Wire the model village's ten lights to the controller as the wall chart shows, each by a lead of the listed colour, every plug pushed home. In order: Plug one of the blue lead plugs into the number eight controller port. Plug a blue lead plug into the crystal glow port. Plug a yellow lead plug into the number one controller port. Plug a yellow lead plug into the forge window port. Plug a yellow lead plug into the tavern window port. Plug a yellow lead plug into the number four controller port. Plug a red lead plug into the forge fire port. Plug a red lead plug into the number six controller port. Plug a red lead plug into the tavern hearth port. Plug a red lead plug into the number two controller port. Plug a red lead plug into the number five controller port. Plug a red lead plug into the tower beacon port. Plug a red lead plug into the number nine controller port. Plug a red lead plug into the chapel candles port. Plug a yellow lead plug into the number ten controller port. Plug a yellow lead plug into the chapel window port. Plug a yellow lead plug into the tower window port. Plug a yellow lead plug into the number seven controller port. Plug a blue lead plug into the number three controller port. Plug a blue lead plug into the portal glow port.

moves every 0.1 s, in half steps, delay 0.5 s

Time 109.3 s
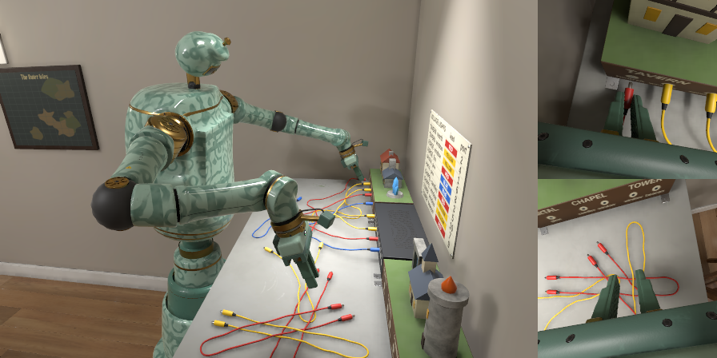C521 R518623410533594493479500402024e430565394 L600651627547588490480500402011e504584642

L518498497
L520498495
L522498496
L519500497
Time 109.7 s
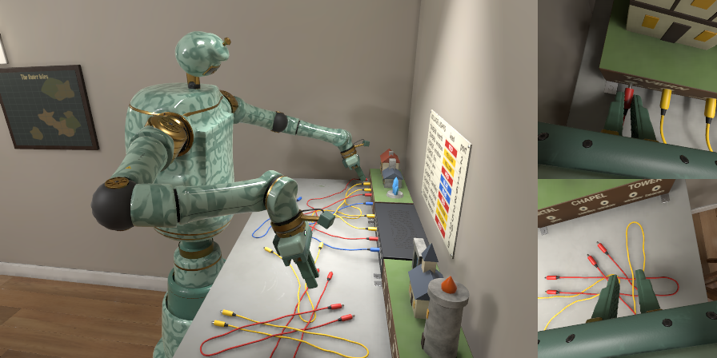C521 R518623410533594493479500402024e430565394 L601651627547588490479500402011e506584640

hold
L508498500
L499498502
L498498501
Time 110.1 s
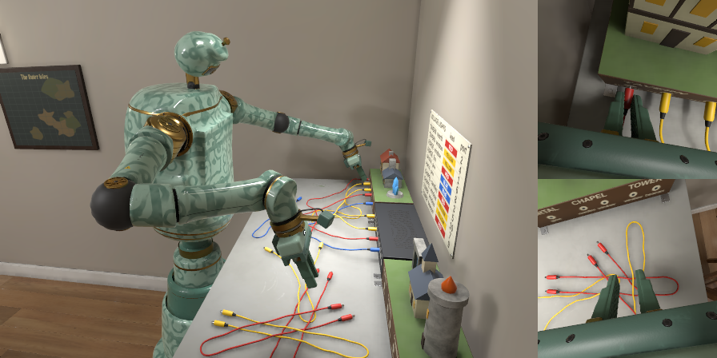C521 R518623410534594493480500402024e430565394 L603651627546588490479500402011e508585638

hold
L498498499
hold
hold
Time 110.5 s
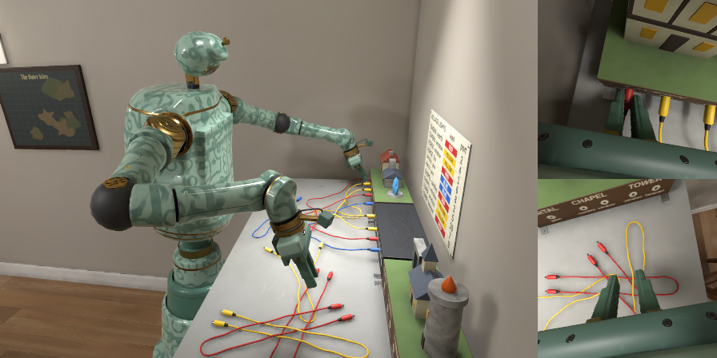C521 R518623410533594493479500402024e430565394 L604651626546588490479500402010e508585637

L498498499500500500510
hold
hold
hold
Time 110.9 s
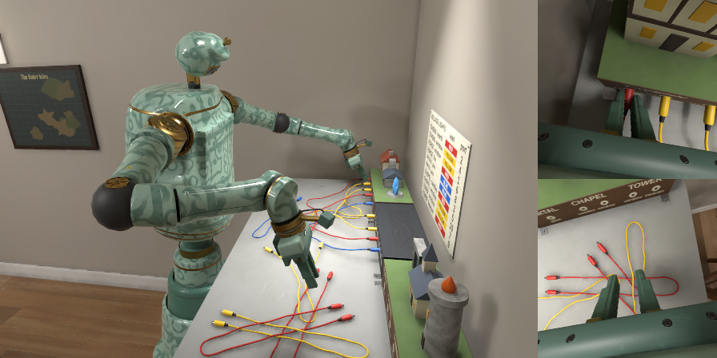C521 R518623410533594493479500402024e430565394 L604651626547588490480500402010e508585638

L494484500
L484456500500502500500
L467446478500512500503
L447462442500526500500
